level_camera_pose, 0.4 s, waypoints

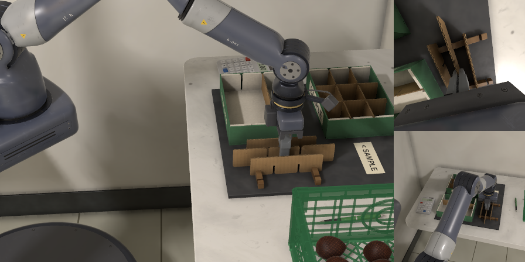R 166 874 1111, -1 100 0, 7 0 -100, 2. Camera 1659, -1 59 81, 100 2 0
R541719528499600500507500400002

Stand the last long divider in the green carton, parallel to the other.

R541706529499600500510500401000
